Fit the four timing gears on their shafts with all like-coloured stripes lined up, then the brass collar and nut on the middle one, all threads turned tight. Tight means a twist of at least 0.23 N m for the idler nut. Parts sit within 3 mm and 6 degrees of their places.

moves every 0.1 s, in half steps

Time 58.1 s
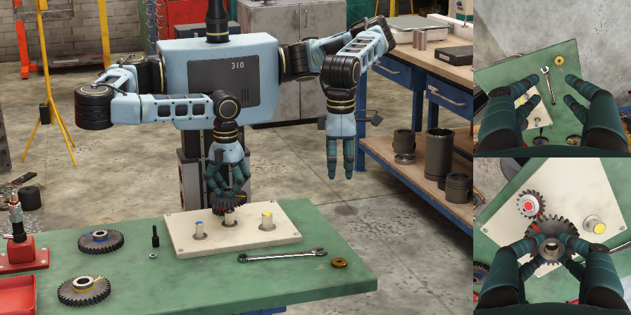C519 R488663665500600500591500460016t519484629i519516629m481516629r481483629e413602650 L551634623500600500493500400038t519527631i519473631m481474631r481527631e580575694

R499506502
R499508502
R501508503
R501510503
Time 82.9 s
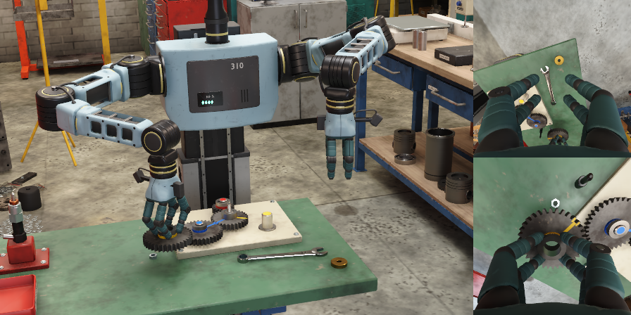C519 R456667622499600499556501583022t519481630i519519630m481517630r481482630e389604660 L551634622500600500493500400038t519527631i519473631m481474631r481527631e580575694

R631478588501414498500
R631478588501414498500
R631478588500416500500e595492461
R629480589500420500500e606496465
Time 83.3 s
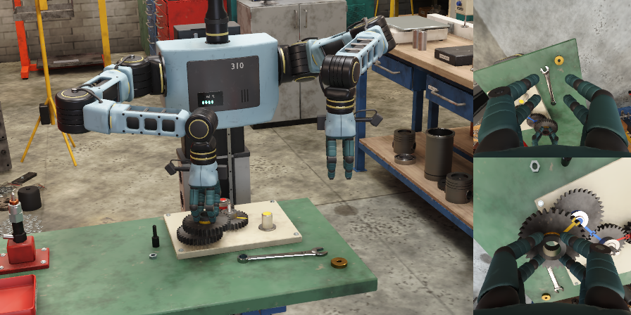C519 R478664636499600499510501600022t519481630i519519630m481517630r481482630e402604653 L551634622500600500493500400038t519527631i519473631m481474631r481527631e580575694

R629480589500426500500e615494470
R627482588501432498500e617498478
R623484586501438498500e619500486
R612490577501450498500e614500495
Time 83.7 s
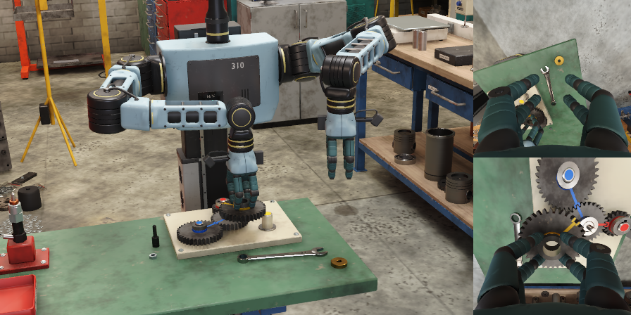C519 R499663649499600500471500596022t519481630i519519630m481517630r481482630e421603649 L551634622500600500493500400038t519527631i519473631m481474631r481527631e580575694

R597498568501460498500e603506502
R571508553501474498500e576506505
R546512536499486497500
R523510520
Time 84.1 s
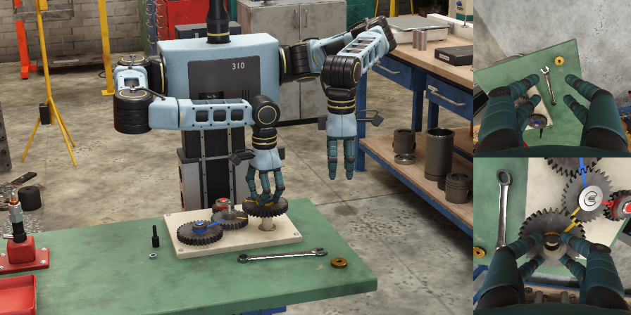C519 R511665658499600500457500590022t519481630i519519630m481517630r481482630e435604649 L552635623500600500493500400038t519527631i519473631m481474631r481527631e580576694

hold
R501496503i501473486m501475488r501525487
R499494502500500500500
hold
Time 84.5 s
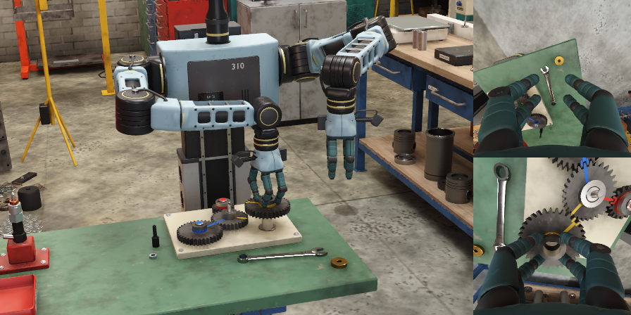C519 R512666658500600500457500590022t519481630i519519630m481517630r481482630e436605650 L552634622500600500493500400038t519527631i519473631m481474631r481527631e580576694

hold
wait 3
R495492501
R495494501
hold
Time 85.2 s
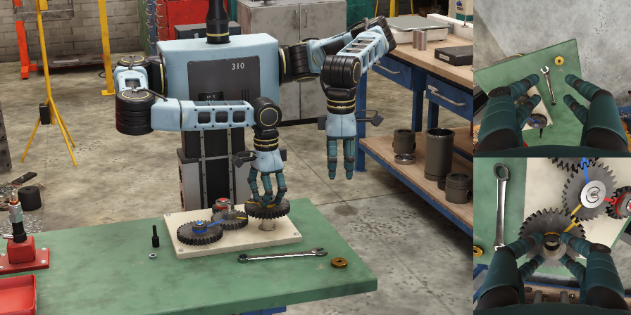C519 R512666658500600500457500590022t519481630i519519630m481517630r481482630e436605650 L552634622500600500493500400038t519527631i519473631m481474631r481527631e580576694

hold
R496492502
hold
Ri501473486m501476488r501526487
Ri500473487m500475487
R499494502
R499498502
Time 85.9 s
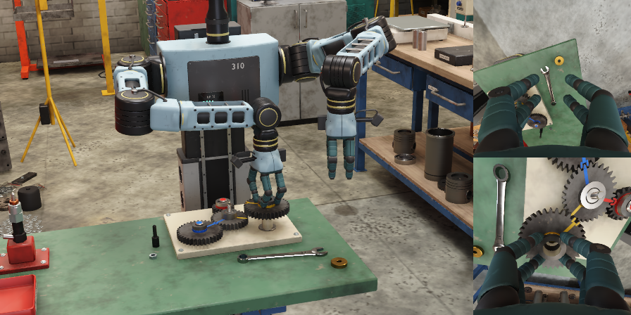C519 R512667658500600500457500590022t519481630i519519630m481517630r481482630e436605650 L552634622500600500493500400038t519527631i519473631m481474631r481527631e580576694

R499502502
R496504502
R496506502
R498506503
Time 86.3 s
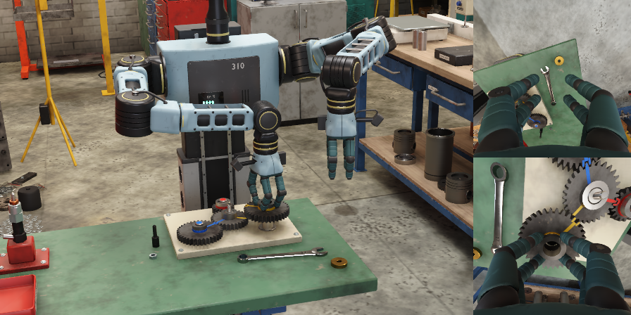C519 R511669658500600500457500590022t519481630i519519630m481517630r481482630e436606650 L552634622500600500493500400038t519527631i519473631m481474631r481527631e580576694

R499506502
R499506502
R497506501
R497508501
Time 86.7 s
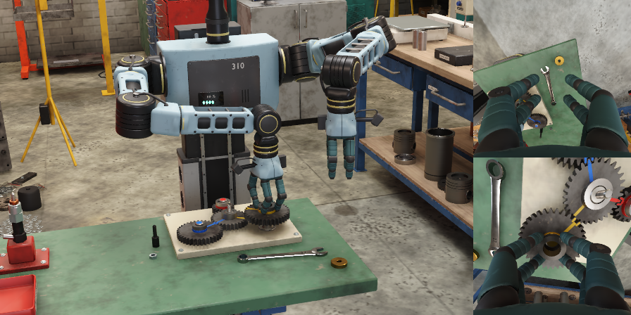C519 R512671658500600500457500590022t519481630i519519630m481517630r481482630e436607650 L552634623500600500493500400038t519527631i519473631m481474631r481527631e580576694

R497508501
R497508501
R497508501
R497506501
